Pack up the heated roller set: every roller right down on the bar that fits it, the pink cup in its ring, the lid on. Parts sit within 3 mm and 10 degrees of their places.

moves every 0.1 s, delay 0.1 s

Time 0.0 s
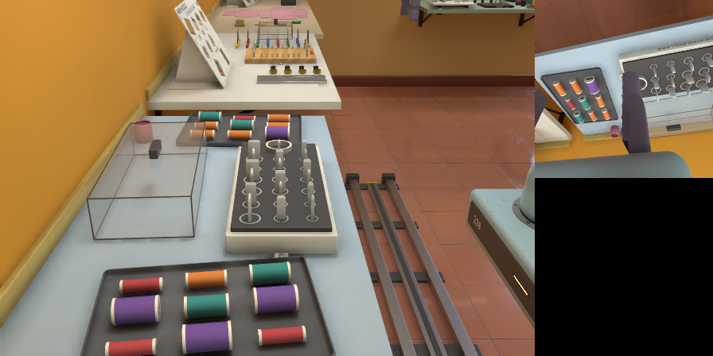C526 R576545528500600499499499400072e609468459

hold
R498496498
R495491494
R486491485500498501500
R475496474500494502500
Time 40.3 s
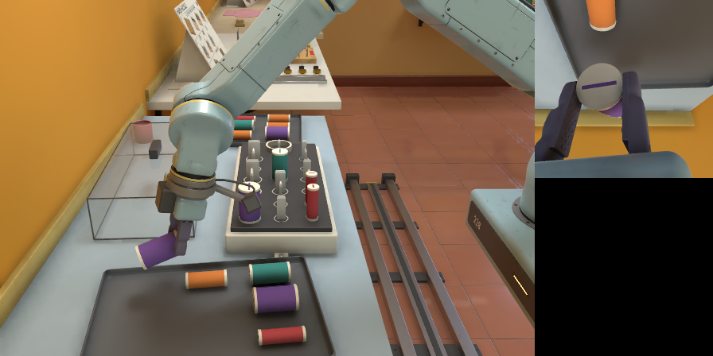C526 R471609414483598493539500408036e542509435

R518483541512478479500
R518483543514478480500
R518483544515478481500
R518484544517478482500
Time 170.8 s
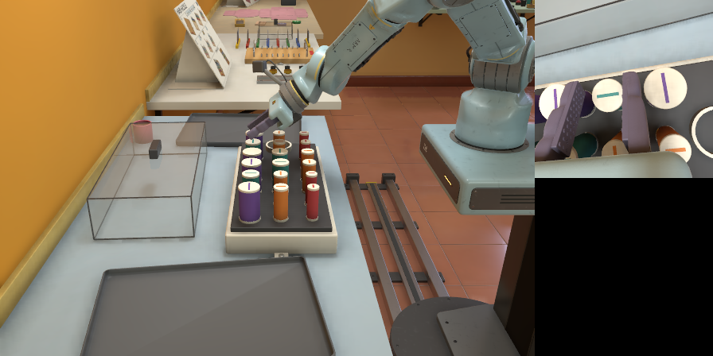C526 R492595510421561501501499600035e571512460

R460482545500511501500
R456495549500515501500
R456505550500517501500
R456511550500517501500
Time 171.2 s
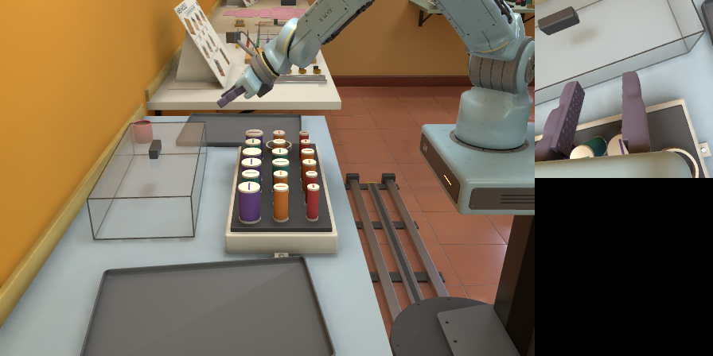C526 R475586528422561513516499599039e562508473

R457515549500517501500
R459519547500517501500
R459522546500517501500
R459524546500517502500
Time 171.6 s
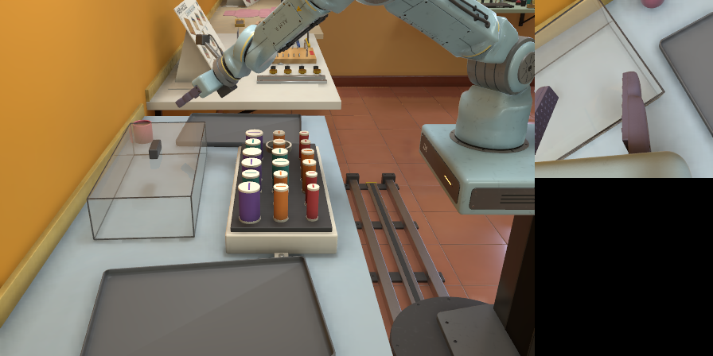C526 R456591549427560533541499591061e545518487

R461524543500517502500
R464525538500515501500
R466524536500513501500
R469524532500510501500
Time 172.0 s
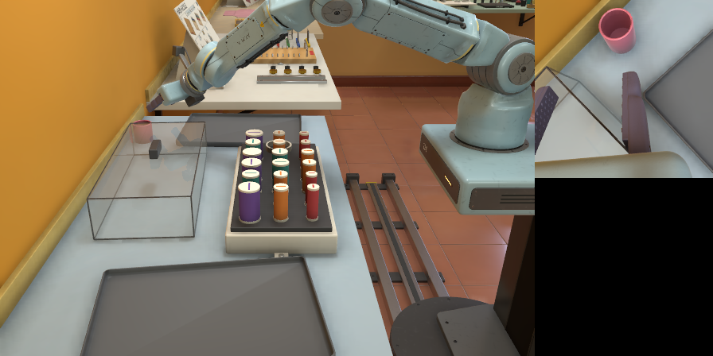C526 R438601568437558551562499578061e532530508

R472524529500507500500
R478522523499504500500e490539543
R484518517e495532533
R491513510e498521519
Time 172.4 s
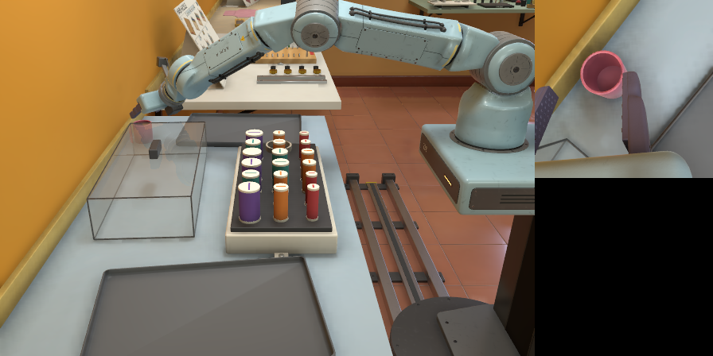C526 R426610581443558558571499570061e526547529

R496507502
R499502499
hold
hold
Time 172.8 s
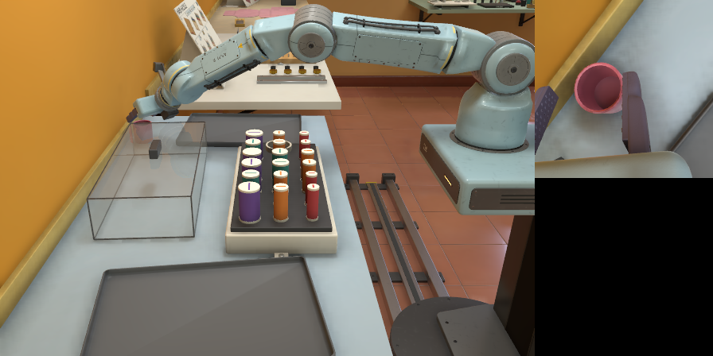C526 R423613583443558558571500570061e525552534

R499506500
R498512502
R497516503
R497516503
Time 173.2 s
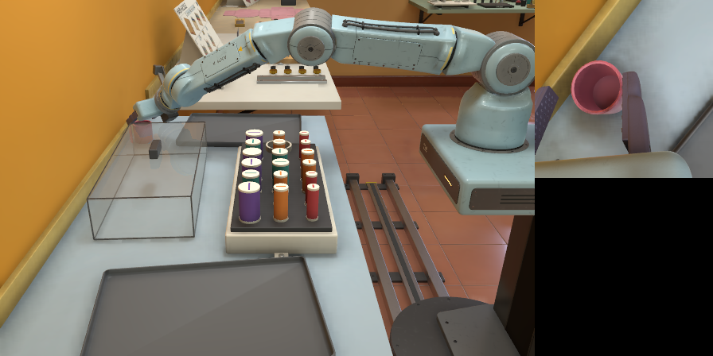C526 R423616583443558558571500570061e525555535

R498513502
R499509502
R498503500
R498502499501500500484
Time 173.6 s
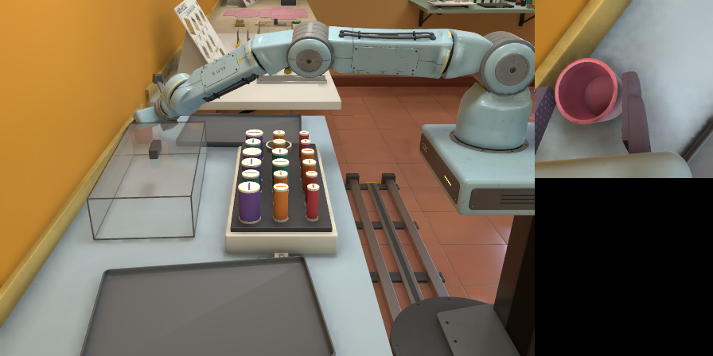C526 R422621584443558558571500570061e524561537

R499501499
R500500499500500500500
hold
R500498500
